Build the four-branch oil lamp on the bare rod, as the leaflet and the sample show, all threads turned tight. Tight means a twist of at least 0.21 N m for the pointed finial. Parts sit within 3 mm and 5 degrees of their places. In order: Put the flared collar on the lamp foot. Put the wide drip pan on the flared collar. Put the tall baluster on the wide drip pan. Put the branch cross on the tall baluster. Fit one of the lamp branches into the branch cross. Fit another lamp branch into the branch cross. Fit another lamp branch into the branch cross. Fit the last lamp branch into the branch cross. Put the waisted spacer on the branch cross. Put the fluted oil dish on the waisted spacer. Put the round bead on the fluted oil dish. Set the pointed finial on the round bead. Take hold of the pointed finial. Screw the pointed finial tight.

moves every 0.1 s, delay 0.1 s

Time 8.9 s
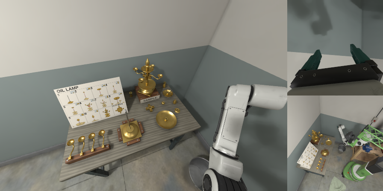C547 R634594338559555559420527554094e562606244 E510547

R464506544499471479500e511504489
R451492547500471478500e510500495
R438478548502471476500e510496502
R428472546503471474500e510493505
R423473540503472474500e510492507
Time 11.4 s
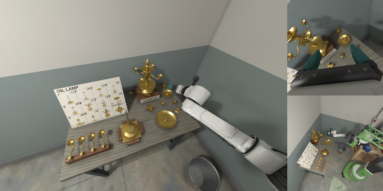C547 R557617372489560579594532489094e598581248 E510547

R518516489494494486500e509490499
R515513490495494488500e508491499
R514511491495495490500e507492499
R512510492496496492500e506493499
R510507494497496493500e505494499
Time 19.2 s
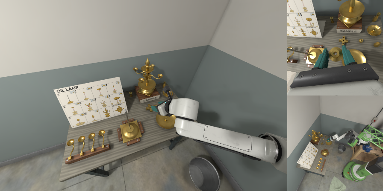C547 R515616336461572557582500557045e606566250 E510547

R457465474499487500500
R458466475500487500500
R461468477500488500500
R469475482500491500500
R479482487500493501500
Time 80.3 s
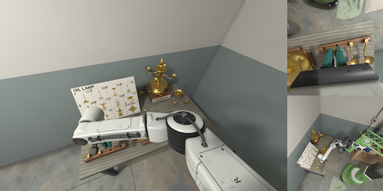C547 R451643288505598481404500473013e530567279 E510547

R525446500500514500500e536480509
R525446500499514500500e534479507
R525446501499513500500e532476506
R525447500500513499500
R525447501500514499500
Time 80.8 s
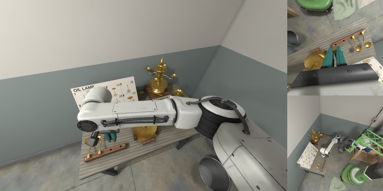C547 R464616289500598481400499497013e548556283 E510547

R527448503500517500500
R530451507500520500500
R536462516500528499500e538479495
R541474525501535499500
R545491530501539499500
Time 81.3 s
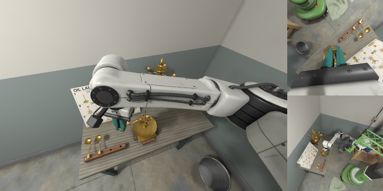C547 R479591292494598483405500531013e565545282 E510547

R545505532501538500500
R543519531501533500500
R541528529501527499500
R540533527501524499500e526516482
R537534527501523499500
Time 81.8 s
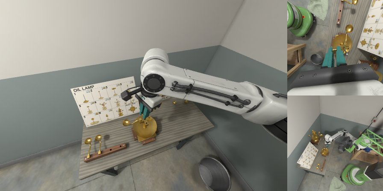C547 R502595307486599490441500581013e585549274 E510547

R523536529501519499500
R507537530500514499500
R494534524
R489530516501502499500
R490525508e488509503
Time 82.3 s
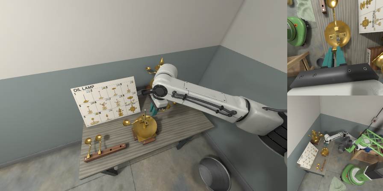C547 R511614322485599494467501595013e586558270 E510547

R494521502501500500500e494506501
R497511500e498505499
R498503499
hold
hold
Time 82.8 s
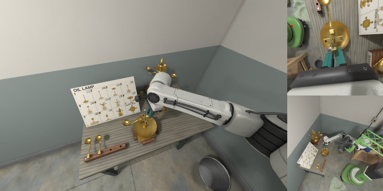C547 R508623324485599495468500595013e583562271 E510547

hold
R499502500
R499504500
R499506499
R500506499
R500507500
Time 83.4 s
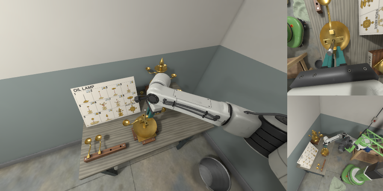C547 R508624324485599495468500595013e582563271 E510547

R500507500499500501500
R500507500499500502500
R500506500
R500504500500500502500
hold
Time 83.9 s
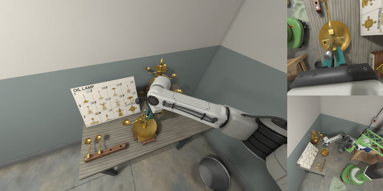C547 R508628324484598494468500595013e582565270 E510547

hold
hold
R500500499500500500513
hold
hold
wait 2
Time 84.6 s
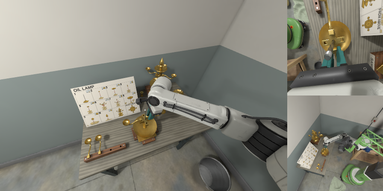C547 R508629324482598494468500595019e582566269 E510547

hold
R501494501
R502485501
R504471502e505483505
R505458501e508475506
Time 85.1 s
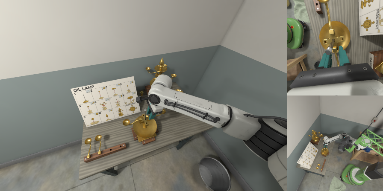C547 R508625324482598494468500595026e583565270 E510547

R504448501500499499500e506472507
R499445499499498500500e503470508
R489450495499492500510
R477461487500483500500
R464477480500475500500
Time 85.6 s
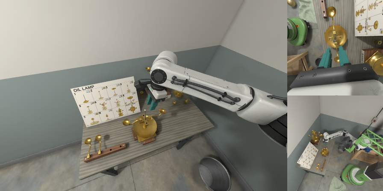C547 R507599323483598493460500592026e585551273 E510547

R456492475499469500500
R453505474499468501500
R454515474499471501500e464504512
R456523475499474500500e463507510
R458528476500477500500e464511507
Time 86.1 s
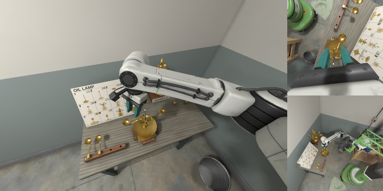C547 R484600310489598484420500560036e570549281 E510547

R460532477500479500500e465515504
R461533478500480501500e463515503
R461535478500480501500
R463536479500479500500
R464537479500480500500
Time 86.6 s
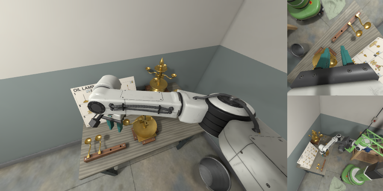C547 R465615300495598481404500529036e550555283 E510547

R465538480500480500500
R466539481500480501500e459513493
R467541482500480501500e457512491
R468541483500481500500
R469540483500482500500
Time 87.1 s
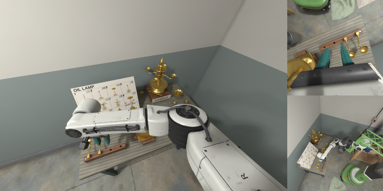C547 R446638289503598479401500488036e528563280 E510547

R474534485500484500500
R481525489500488501500
R489514494501493501500
R495506497
hold
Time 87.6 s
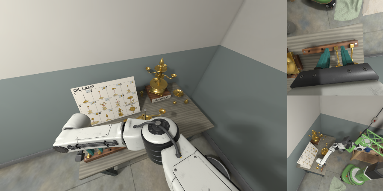C547 R435651283507598480406500467036e511569273 E510547

R500499501
hold
hold
hold
R500506500
R499512501
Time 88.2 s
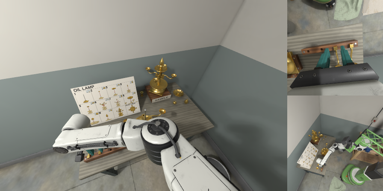C547 R435651283507598481406500467036e511569273 E510547

R499517501
R500517501e493504495
R500516500
R500512500500500500500
R500508499
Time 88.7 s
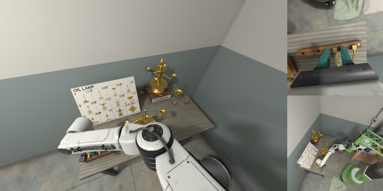C547 R435660284507598480405500467036e508572270 E510547

hold
hold
R500499500500500500464
hold
hold
hold
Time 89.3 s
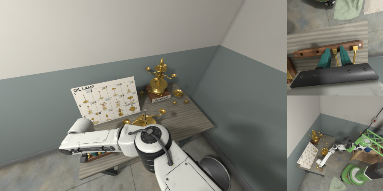C547 R435661284507598480406500467027e507573269 E510547

hold
hold
hold
hold
R500491500
R501481500
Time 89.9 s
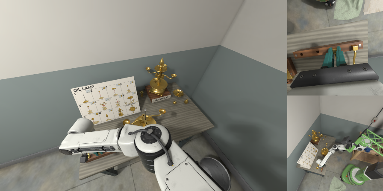C547 R435661284507598480406500467013e507573269 E510547

R502468502
R506461505
R516458514e523479518
R526459522500500500500e530477520
R531460526e533478518
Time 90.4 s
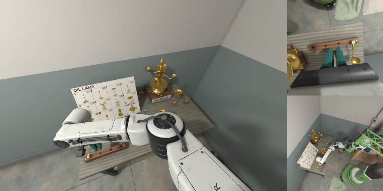C547 R439643288507598481406500467013e514566275 E510547

R531460526501500500500e532480515
R531460527e532479512
R531461527e530479510
R531460527501500500500e528478509
R531461526e526477508
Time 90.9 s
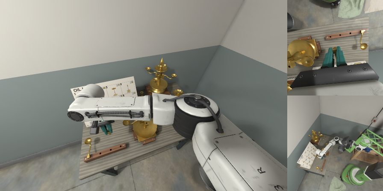C547 R454625300506598482405500467013e531555283 E510547

R532461527e526477506
R533464528500500500500e525480504
R536473531501500500500e525485502
R539484534e523488501
R542497535501500500500e523496499
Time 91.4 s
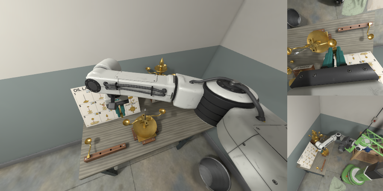C547 R473606317506598484406500467013e545545286 E510547

R543507534e521501498
R543518525501501501500e525508496
R542524514e529512494
R533527504501500500500e525514493
R520526499
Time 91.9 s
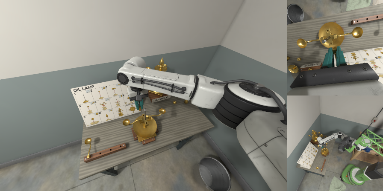C547 R493612329505599484405499468013e557546284 E510547

R509524497
R504520497
R501511498
R500504499
hold
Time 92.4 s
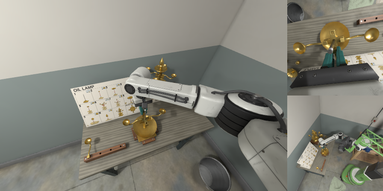C547 R499623328505599485405500468013e561553282 E510547

hold
R500501500501500500500
R500504500
R500505500
R500505500
R500506500499500500500
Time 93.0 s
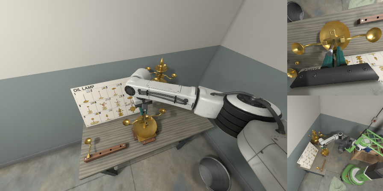C547 R499625328505599485405500468013e561554282 E510547

R500508500
R500507500498500499500
R500506500
R500504500
R500501500500500500500
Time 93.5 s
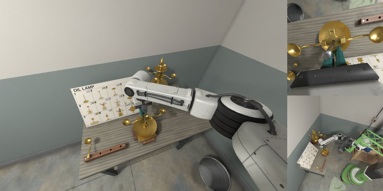C547 R499629328506598483405500468013e559556282 E510547

hold
hold
hold
R500500500
hold
R500501500
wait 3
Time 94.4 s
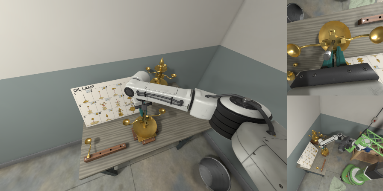C547 R499629328506598483405500468013e558556282 E510547

R500501500500500500513
hold
hold
hold
hold
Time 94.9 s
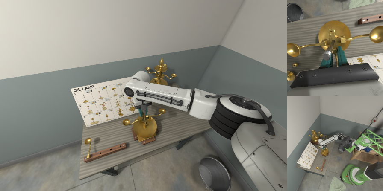C547 R499629328506598483405500468024e558556282 E510547

hold
R500493500
R500483502e500488504
R499469505e499481506
R497456508e497475507
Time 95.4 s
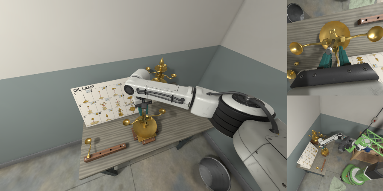C547 R499626329506598483405500468026e559554282 E510547

R495447508e497473506
R494444507499499500500e494469506
R486450498499499500510
R473462484
R464480470
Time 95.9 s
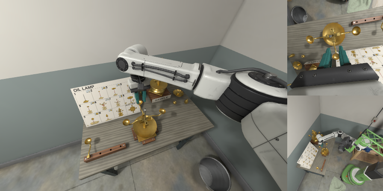C547 R494599331506598482406500467026e557540285 E510547

R460497464
R461514464e481508502
R463527466499500500500e481514500
R467535468e481519499
R468538469
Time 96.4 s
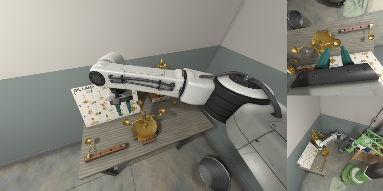C547 R474604313506598482406500467036e549542286 E510547

R468539470
R467539471
R466538472
R465537472500500500500e468519493
R463536473e465517491
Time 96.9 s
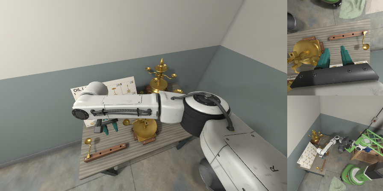C547 R457624298507598481406500467036e536554284 E510547

R461535475500500500500e462516489
R460534475
R458532477
R457531478
R456529480500500500500
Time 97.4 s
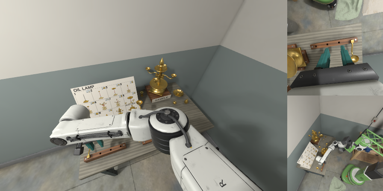C547 R436641286507598481406500467036e515563277 E510547

R462524483
R471517487
R483510493500500501500
hold
hold
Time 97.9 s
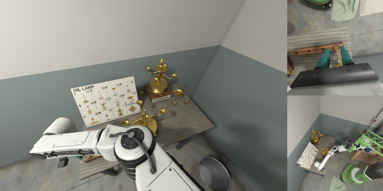C547 R421651279507598480406500467036e495568265 E510547

R500499500
hold
R500501500
R499506500
R498512500
R498516499e492504492
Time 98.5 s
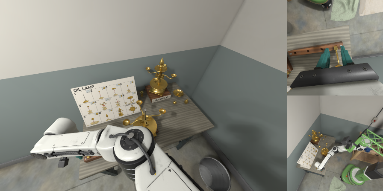C547 R421652279507598480406500467036e495568265 E510547

R499517500e493504491
R500515500e493505492
R500512500e495505492
R501507500e497503496
R500503500
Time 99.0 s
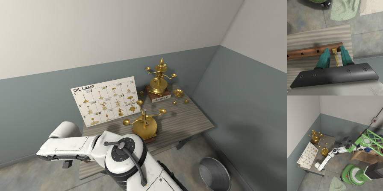C547 R420660279507598480406500467036e490571260 E510547

hold
R500500500500501500464
hold
hold
hold
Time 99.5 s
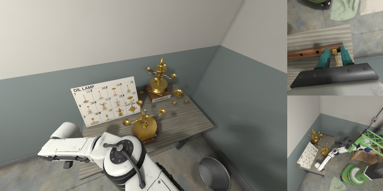C547 R420661279507598480405500468036e490571260 E510547

hold
hold
hold
hold
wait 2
R500490499
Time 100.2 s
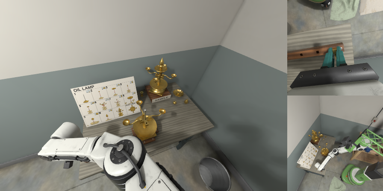C547 R420661279507598480405500468013e490571260 E510547

R500480499500499500500
R505468500500496500500
R514464500500491500500e526485525
R532469501500479501500e539485530
R549478501500467500500e548489529
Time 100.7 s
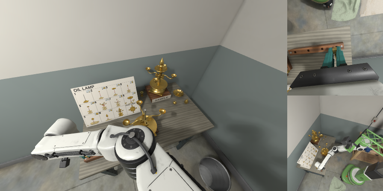C547 R423650279508598481408500462013e497567267 E510547

R558483501500461500500e552491526
R559484502500460500500e552488523
R558484504500458500500e550485519
R557485506500456499500e548481516
R552485511500454499500e544478513
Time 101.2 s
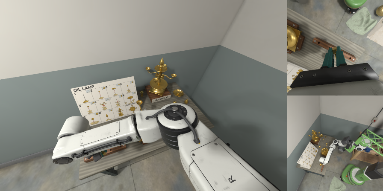C547 R450640280516598491450500413013e524561280 E510547

R546486516500452500500e541477510
R539486521500451500500e536474508
R534487524500452500500e533473506
R531487526500452501500e533472504
R530485527499452501500
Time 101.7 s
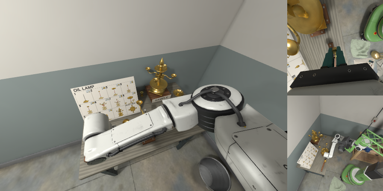C547 R473633288517598506533500406013e544548285 E510547

R531483526499452500500
R531481526500452500500
R533478526500452501500e541467494
R534475527499453501500
R534474526499453500500
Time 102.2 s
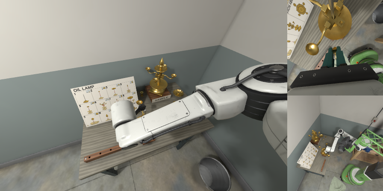C547 R489625302506598516593500464013e564533284 E510547

R532478524499456500500
R524492520499466500500e522482490
R515507515500477500500
R507517509500488500500
R502518504
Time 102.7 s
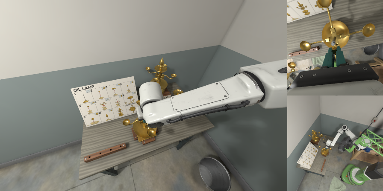C547 R503618313495599515596500529013e579522279 E510547

R499512502
R499504500
hold
hold
hold
R500501500500500499500
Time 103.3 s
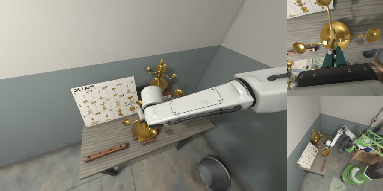C547 R503623315494599515595501533013e579526279 E510547

R500504500
R500506500
R501506500
R500506499501500500500
R500507499501500501500
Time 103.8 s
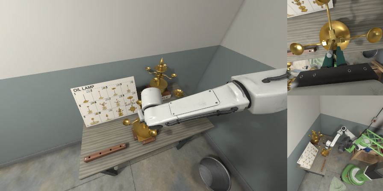C547 R504626315495599515594500533013e578527279 E510547

R500507499502500501500
R501506500
R500504499
R500501500
hold
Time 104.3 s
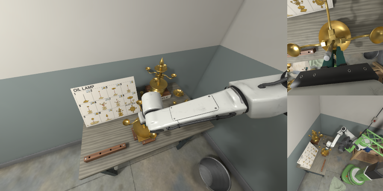C547 R504629315494598517595500533013e579530279 E510547

hold
R500500500501500500513
hold
hold
hold
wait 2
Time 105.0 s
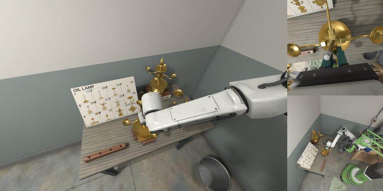C547 R504629315494598518595500533023e579531279 E510547

R500495499
R501486497
R502476496501500501500e508482496
R503470495503500502500e510478494
R504471496508499503516
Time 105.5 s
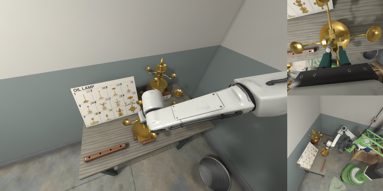C547 R504624314494598519595500533026e580527278 E510547

R504476497513498504500
R500474496515497506500
R494465493515497506500
R485461501515498506500
R475466517514498505500
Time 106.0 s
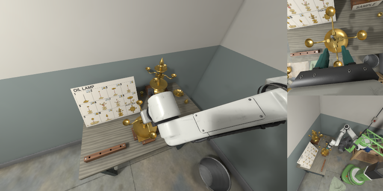C547 R504608311485591538593500536042e590522272 E510547

R469473531512498505500
R467479537510499504500
R471484534507499503500
R478489525505499502500
R488493515504499502500
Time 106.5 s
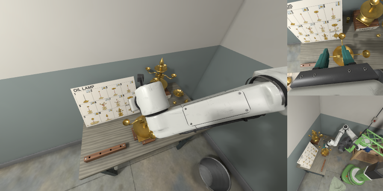C547 R490595325478581555592500538042e583522276 E510547

R495497506
hold
hold
hold
hold
